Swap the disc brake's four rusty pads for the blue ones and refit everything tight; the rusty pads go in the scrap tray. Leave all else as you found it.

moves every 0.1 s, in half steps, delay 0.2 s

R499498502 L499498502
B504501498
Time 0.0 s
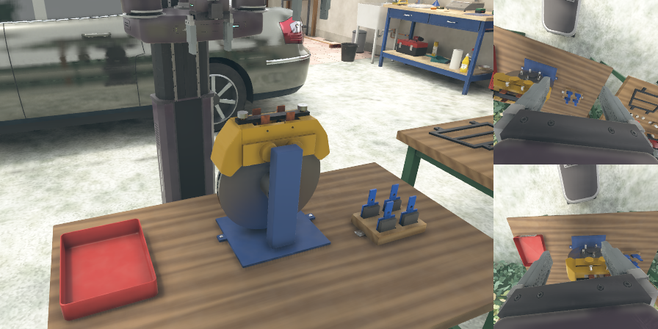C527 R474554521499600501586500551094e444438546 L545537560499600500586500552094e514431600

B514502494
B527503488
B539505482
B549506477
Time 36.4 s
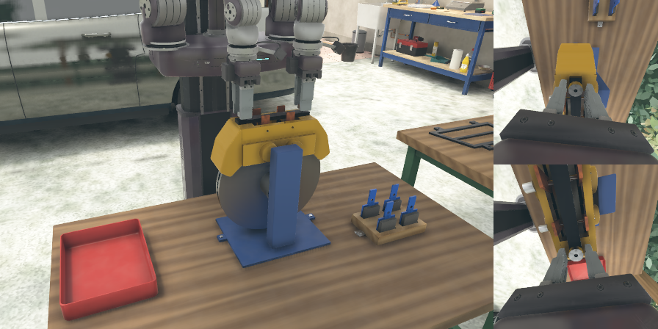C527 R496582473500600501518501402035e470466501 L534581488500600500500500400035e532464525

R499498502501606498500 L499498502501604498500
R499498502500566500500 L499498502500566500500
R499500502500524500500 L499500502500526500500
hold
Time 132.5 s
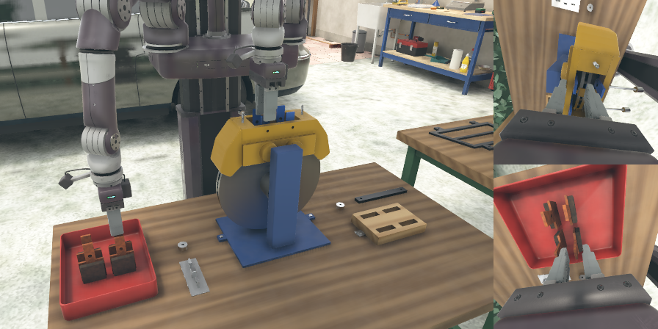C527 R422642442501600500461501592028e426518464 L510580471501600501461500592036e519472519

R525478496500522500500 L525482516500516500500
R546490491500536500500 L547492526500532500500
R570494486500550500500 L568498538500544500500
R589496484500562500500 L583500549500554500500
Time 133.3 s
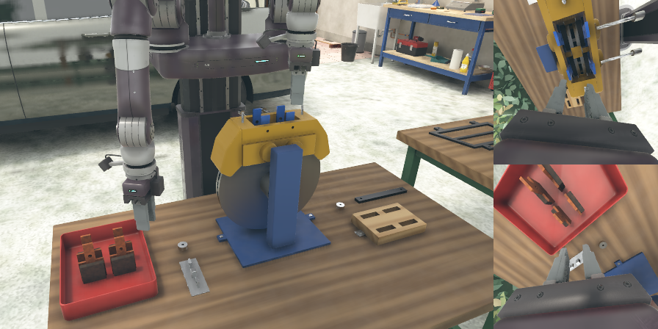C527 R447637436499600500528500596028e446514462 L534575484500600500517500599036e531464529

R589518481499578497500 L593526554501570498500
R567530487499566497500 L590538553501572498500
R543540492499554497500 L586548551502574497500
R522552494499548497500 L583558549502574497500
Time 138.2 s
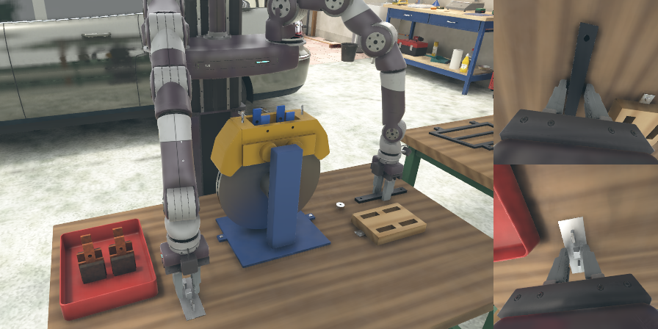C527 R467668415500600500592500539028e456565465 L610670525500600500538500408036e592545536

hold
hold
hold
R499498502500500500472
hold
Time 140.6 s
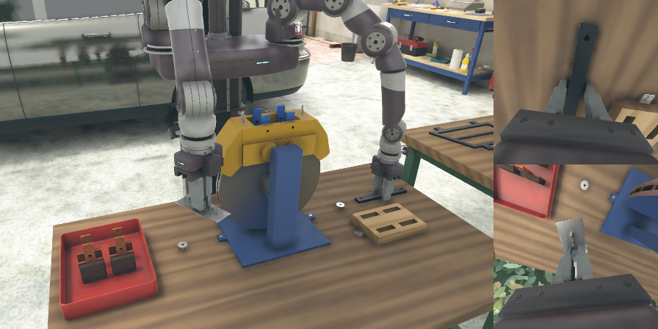C527 R477610428500600499555501583011e462498470 L610670525500600500538500408036e592545536

R526392540502462501500
R530396544502460501500
R536404554503458499500
R544414566503458499500
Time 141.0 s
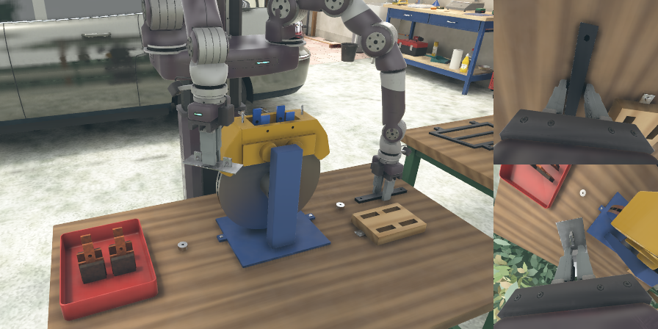C527 R483588436500600499530501595011e463480482 L610670525500600500538500408036e592545536

R552430575502458501500
R557446582502458501500
R563466588503460499500
R565480593503462499500
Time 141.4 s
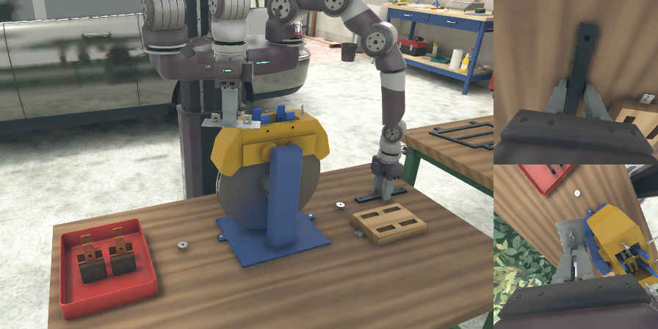C527 R495573453500600499496501600011e465469495 L610670525500600500538500408036e592545536

R565492596501464498500
R565496593501466498500
R557498582501470498500
R545500567503476499500
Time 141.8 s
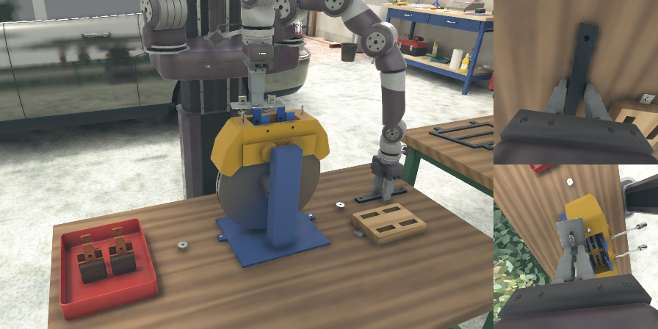C527 R508571470500600499474501596011e470466506 L610670525500600500538500408036e591545536

R528510543503486499500
R514520524501492498500
R504524509
R498524503
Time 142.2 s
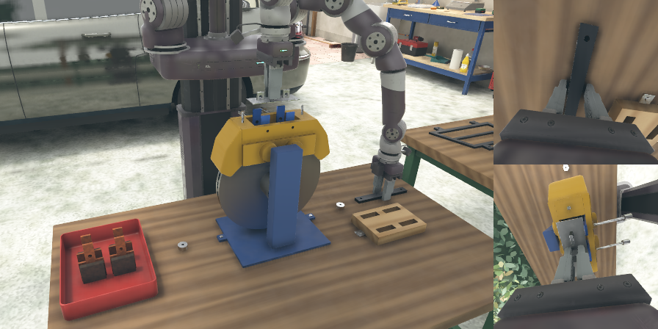C527 R515574480500600500462500593011e474467509 L610670525500600500538500408036e591545536

R497514501500500500500
hold
hold
hold
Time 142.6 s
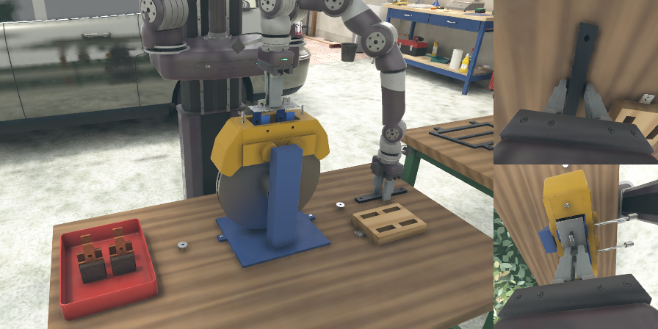C527 R515577480500600500462500592011e476468508 L610670525500600500538500408036e591545536

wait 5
R499504502503500495500
R499510502503500490500
R497518501503500490500
R497522501502500492500
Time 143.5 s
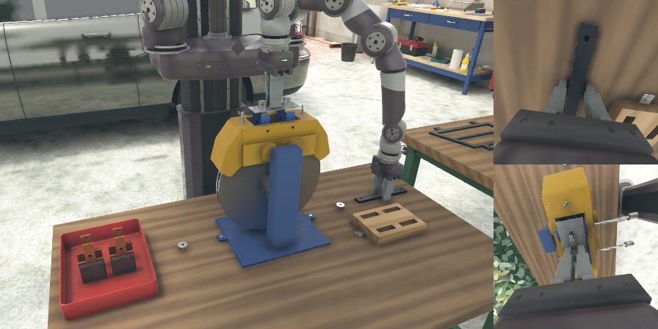C527 R515579480503600501462500592011e476469507 L610670525500600500538500408036e591545536

R497524501e512510486
R497520501e513510489
R497514501e508510493
R496510503e505508496 L497498501
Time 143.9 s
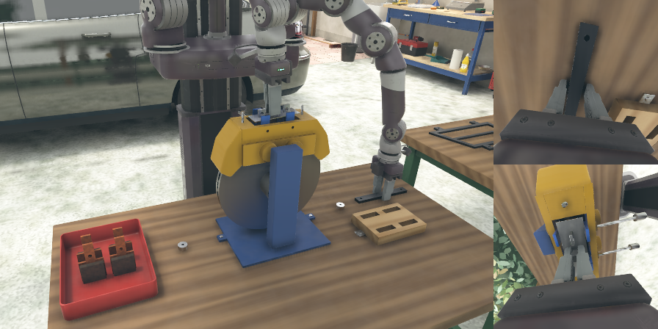C527 R515584480507600502462500592011e477471505 L610670525500600500538500408036e591545536

R495502502e502504497
R494500499e502502497
R494504499500500500500e503506495
R496510500499500502500e509508496
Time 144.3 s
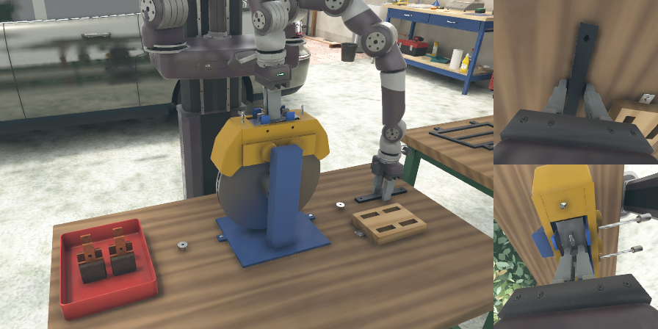C527 R515586480507600502462500592011e478472504 L610670525500600500538500408036e591545536

R499514502497500505500
R501516503495500509500
R499514502496500507500
R499512502498500503500
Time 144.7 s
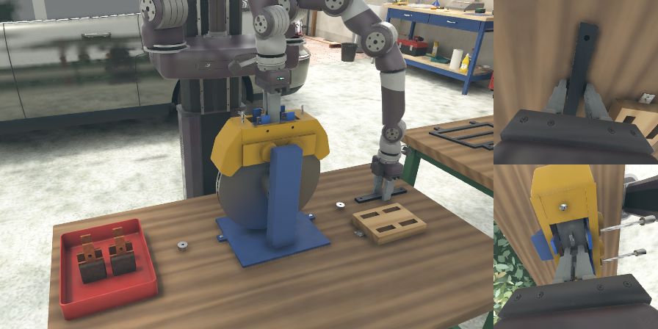C527 R515589480503600501462500593011e481474504 L610670525500600500538500408036e591545536

R497510501499500502500
R497508501
hold
hold
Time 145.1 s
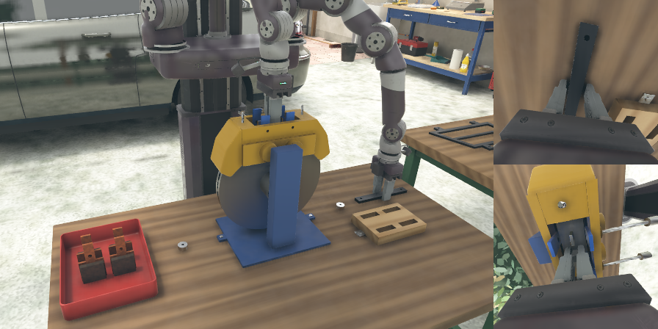C527 R515591480501600500462500592011e482475503 L610669525500600500538500408036e591545536

hold
R497504501500500500517
R497500501
hold
R496492503
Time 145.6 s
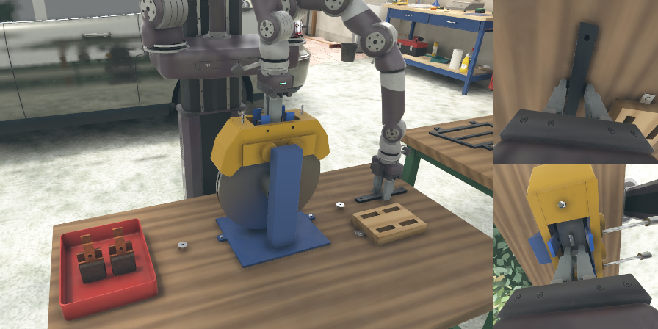C527 R515591480500600500462500592028e482476503 L610670525500600500538500408036e591546536

R496480503
R496464503
R496454503
R496454503
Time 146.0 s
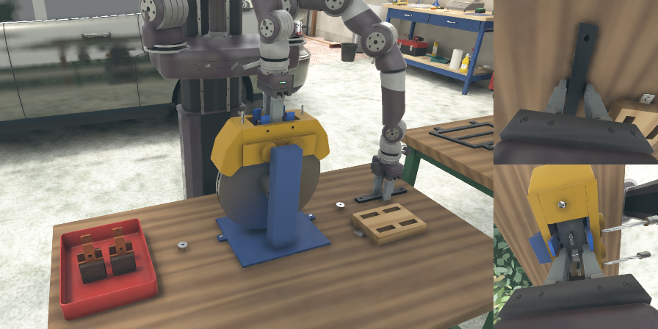C527 R515588480501600500462500592028e480473505 L610670525500600500538500408036e591545536

R497462505500494500500
R495476513500484500500
R493488528499466502500
R493494542499448502500
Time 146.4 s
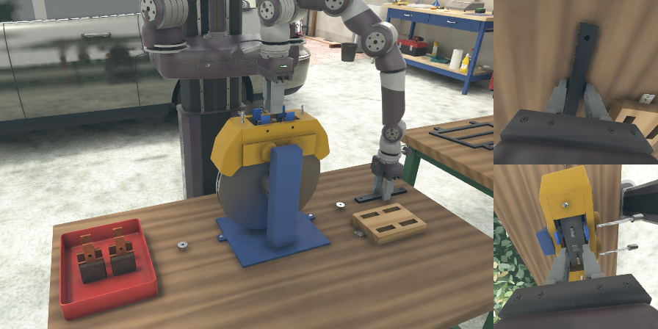C527 R515580481501600500459501591028e477468508 L610670525500600500538500408036e591545536

R490498559500428500500
R489498569500416500500
R488498576500410500500
R487500577502406501500
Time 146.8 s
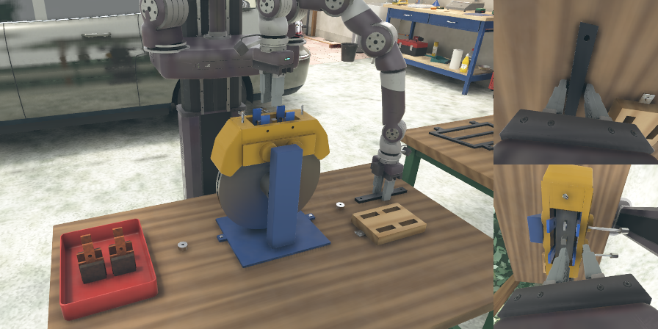C527 R513579491501600500424501566028e475466514 L610670525500600500538500408036e591545536

R486500575502408501500
R488500571500412500500
R489502560500424500500
R492504548500440500500
